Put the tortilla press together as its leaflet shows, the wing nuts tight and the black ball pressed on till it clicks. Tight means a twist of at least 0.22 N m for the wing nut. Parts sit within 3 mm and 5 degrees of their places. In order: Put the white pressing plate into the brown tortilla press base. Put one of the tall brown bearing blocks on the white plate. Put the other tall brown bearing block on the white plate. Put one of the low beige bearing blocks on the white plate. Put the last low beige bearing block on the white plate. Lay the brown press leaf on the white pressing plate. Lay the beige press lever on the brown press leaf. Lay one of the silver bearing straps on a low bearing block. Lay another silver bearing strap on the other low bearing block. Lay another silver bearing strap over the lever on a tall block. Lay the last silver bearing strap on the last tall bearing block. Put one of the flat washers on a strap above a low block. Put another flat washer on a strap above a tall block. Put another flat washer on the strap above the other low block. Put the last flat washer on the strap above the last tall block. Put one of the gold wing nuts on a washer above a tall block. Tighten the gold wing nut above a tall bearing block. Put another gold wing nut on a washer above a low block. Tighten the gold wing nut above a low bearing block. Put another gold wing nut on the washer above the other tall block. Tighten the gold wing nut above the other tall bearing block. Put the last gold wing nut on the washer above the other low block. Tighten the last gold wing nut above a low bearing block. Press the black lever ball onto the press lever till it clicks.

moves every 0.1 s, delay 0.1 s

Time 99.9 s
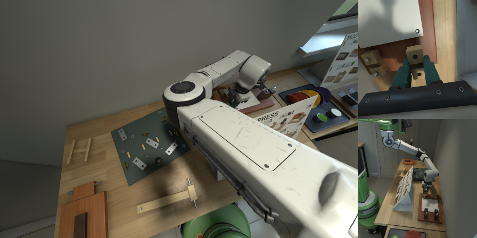C563 R568636339499600500529500404029e503562291 E483563

R500502500e500498501
hold
hold
R500509500
R500517500
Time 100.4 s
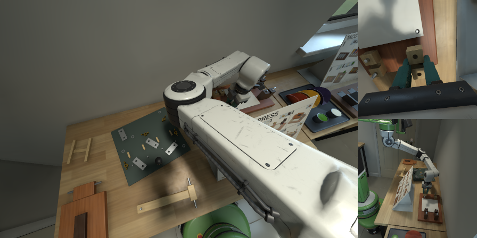C563 R568637339499600500529500404029e503561291 E483563

R500523500
R500516500
R500507500
hold
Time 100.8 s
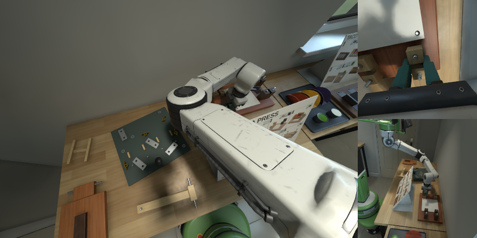C563 R568644339499600500529500404029e505565290 E483563

R500500500
hold
hold
R500500500500500500510
R500500500500500500507
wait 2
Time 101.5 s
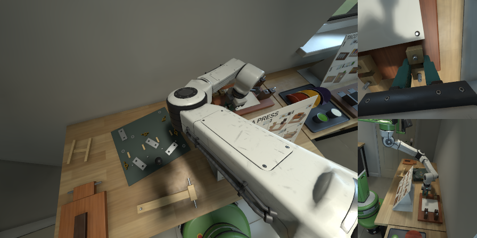C563 R568644339500600500529500404032e505566290 E483563

hold
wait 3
R500490500
R498480498500499500516e493488502
R487475492500497500500e483486495
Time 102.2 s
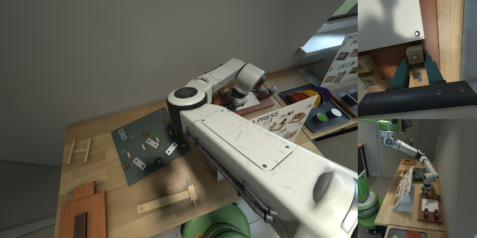C563 R568643339499600500529500404036e505565290 E483563

R475478484500494500500e473489484
R463486476500490500500e465494472
R457495471499488500500e463499464
R453500470499488500500e463501458
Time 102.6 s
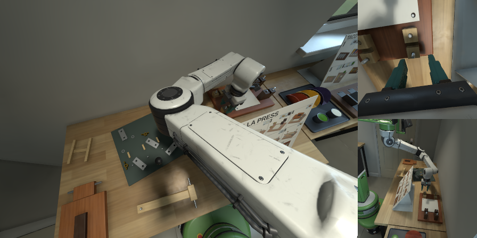C563 R559635333499600501537501407051e494561284 E483563

R452501469499488500500e465499455
R452500469500487500500e467497453
R452500469500487500500e471496452
R453500469500488500500e474495450
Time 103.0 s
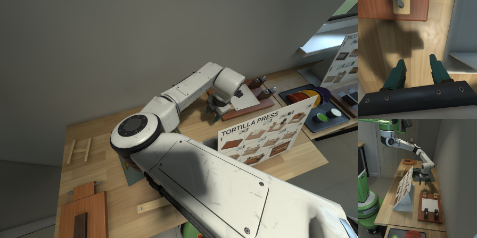C563 R539635320500600500554500416052e479560265 E483563

R453500469499488500500e478495449
R454500468499487500500e481494448
R453500467499487500500e485493448
R454500467500487500500e488492447
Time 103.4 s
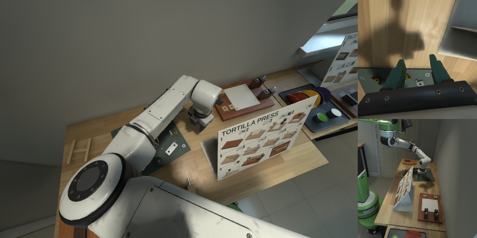C563 R519635307500600500568500427052e469558243 E483563

R454500467500488500500e492492448
R455500466500488500500e495491449
R455500466500487500500e498491450
R456500465500487500500e501491452
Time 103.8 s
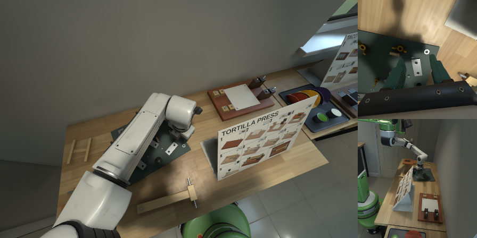C563 R499635293500600500580500441052e466554220 E483563

R455500465499488500500e504492455
R455500465499488500500e506492457
R456500465500487500500e508492460
R456500465500487501500e509493462
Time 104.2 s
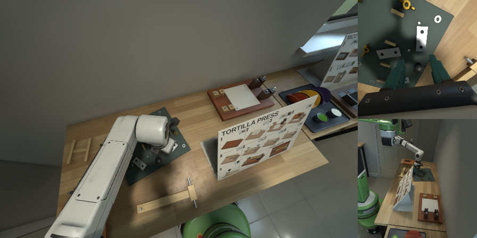C563 R480635278501600500590499457052e467551201 E483563

R455500465500488501500e509493468
R455500465500488500500e509493471
R455499465500487500500
R455500465500487500500
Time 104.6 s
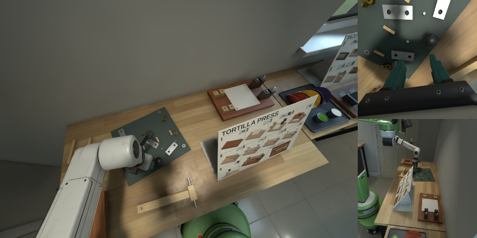C563 R462635263500600500596500474052e471548186 E483563

R456500465500487500500
R456500465500488500500e507498486
R456500465500488500500e505497490
R455500465500487501500e503497493
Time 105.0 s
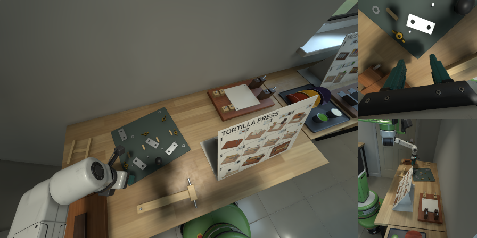C563 R443635249501600500600499492052e475548178 E483563

R455500465500487501500
R455500465500488501500
R456500465500488500500
R458500466499488500500
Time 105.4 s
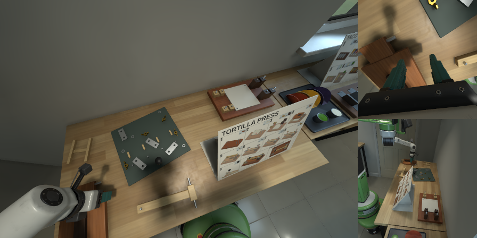C563 R424635234501600500599499511052e476548176 E483563

R460500469499488500500e495502512
R466502474500490501500e494502513
R473504480500493501500e495503513
R485508488500496501500
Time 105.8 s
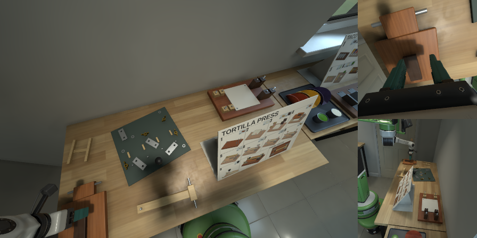C563 R407635221501600500596499527052e474550181 E483563

R495510496
R500508499
hold
hold
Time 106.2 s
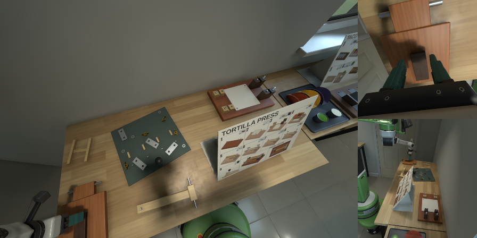C563 R403639217500600501595499531052e473552184 E483563

hold
hold
R500506500
R501513501
R501518501499500500500
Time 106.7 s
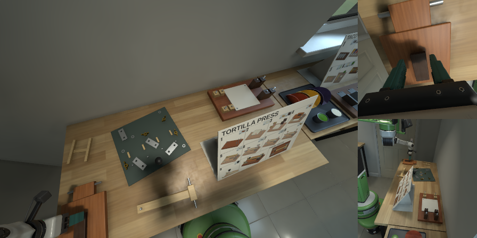C563 R403640217500600500595500530052e473553184 E483563

R501519501
R501516500
R501510500
R500505500
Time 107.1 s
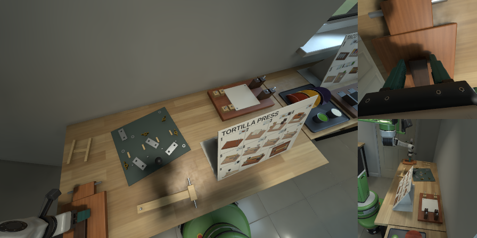C563 R404647218500600499595500530052e473557187 E483563

hold
hold
R500499500500500500476
hold
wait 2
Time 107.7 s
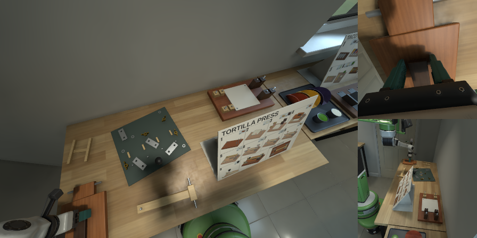C563 R403649218500600499595500530052e473558188 E483563

hold
hold
hold
hold
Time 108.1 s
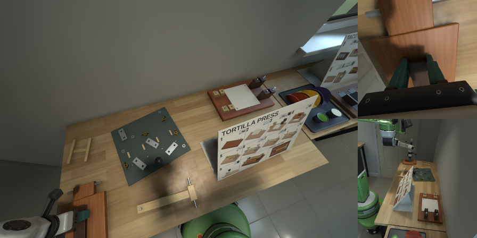C563 R403649218500600499595500530040e473558188 E483563

R500490500
R501479500
R502463502500503500500e499476484
R507454506500508500500e500471480
R520462516500521500500e503476479
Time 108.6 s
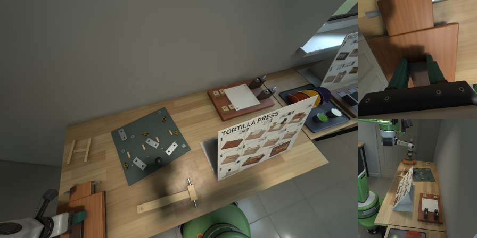C563 R404641218500600500596500529040e473553184 E483563

R533478525500534500500e505484481
R540490531500542499500e505490486
R541494532500543499500e503491491
R542496532500543499500e501494496
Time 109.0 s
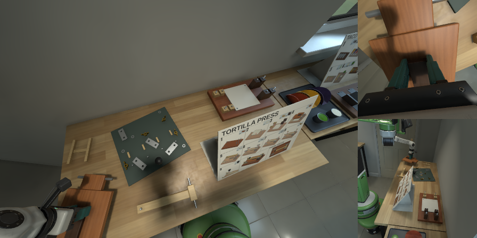C563 R416631227500600499599500486040e475546176 E483563

R541497533500543500500e499495500
R541497533500543500500e497494503
R541497533500543499500e495494506
R541496532500543499500e493494510
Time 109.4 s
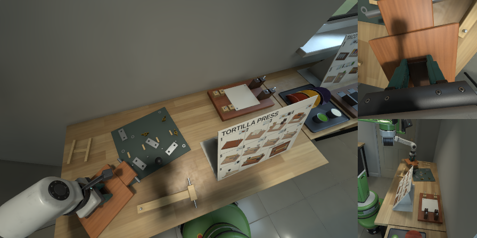C563 R433630241499600500571500430040e475543175 E483563

R541496532500543500500e492494513
R541496532500543500500e491495516
R541497532500543499500e490496519
R541497532500543499500e489496522
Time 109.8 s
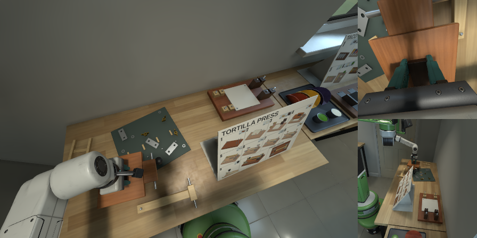C563 R450630254499600500514500401040e472541180 E483563

R541496532501543500500e488493527
R541497532500542500500e488495529
R540496532500542500500e488495534
R541497532500543500500e489497538
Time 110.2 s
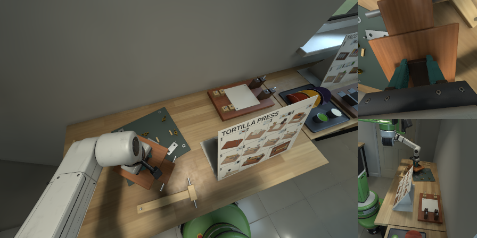C563 R468629268500600500453500412040e467539191 E483563

R541496532500543500500e491501539
R542496532500543500500e495513537
R541496532501542500500e497512540
R542497532501542500500e497503547
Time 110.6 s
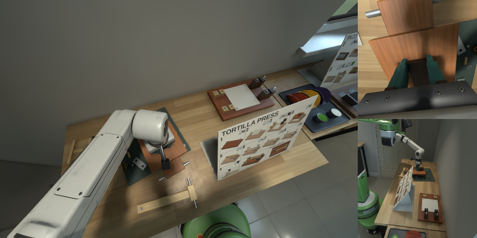C563 R485629282500600500409500458040e463541207 E483563

R542496533500542500500e498498553
R544496534500539500500e501498556
R544496535501536500500e505499556
R545496535501532500500e510501557
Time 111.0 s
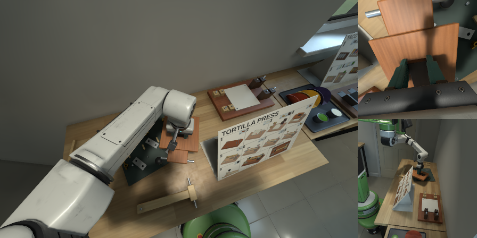C563 R503628295500600500402500518040e463542229 E483563

R545497534500528499500e514503556
R545497534500523499500e518504555
R544496534501520500500e521503553
R545495534501516500500e525503552
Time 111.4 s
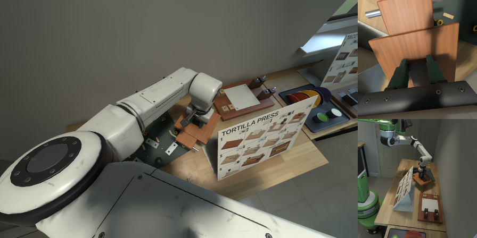C563 R522628310500600499418500557040e468543253 E483563

R546496534500513500500e528504550
R546496534500512500500e531503548
R545497534501512500500e533503544
R545496534501512499500e535503541
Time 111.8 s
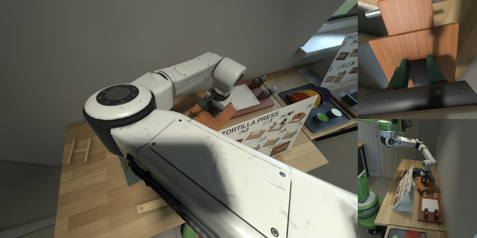C563 R541627325500600499432500573040e480545274 E483563

R545496534501512499500e538502539
R545496534501512500500e540500537
R545496534501512500500e544502535
R545496534500512500500e546502532
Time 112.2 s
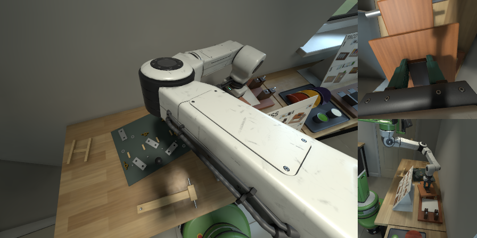C563 R560626339500600500446500584040e496546291 E483563

R544496534501511499500e547501529
R543496533501511499500e546498525
R540498531501510500500
R530505524501508500500
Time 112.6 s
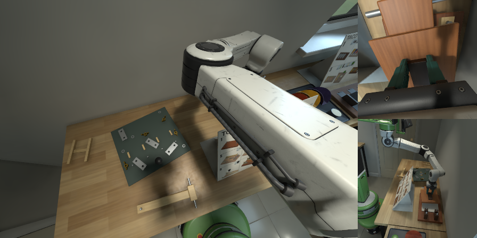C563 R579626353500600499461501592040e516547304 E483563

R518513515501505500500
R507516507
R502512502
R499505500
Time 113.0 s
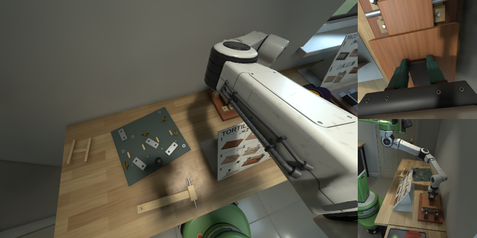C563 R588631360500600500469500595040e529550308 E483563

hold
R499498500
R499498500500501500500
hold
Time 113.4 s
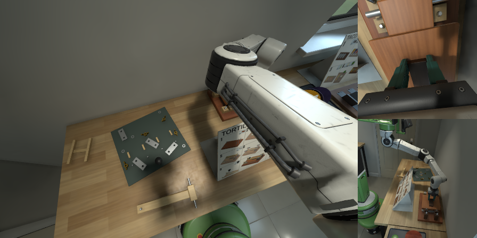C563 R588633360500600500469500595040e529551307 E483563

hold
hold
R501499500500500499500
R501501500
R500500499500500499500
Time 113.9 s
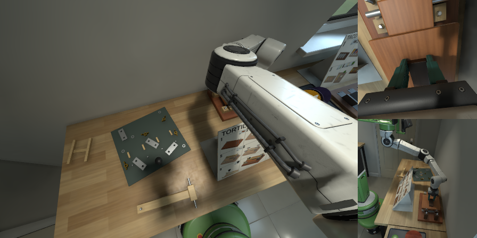C563 R588633361500600500470500595040e529551307 E483563

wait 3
R500498500
hold
R501499500
R501500500
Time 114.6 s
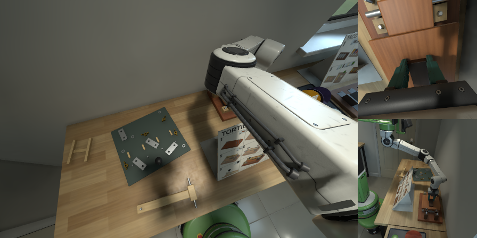C563 R588634360501600500470500595040e529552307 E483563

R501501500
R500502500
R500502499
R500502499
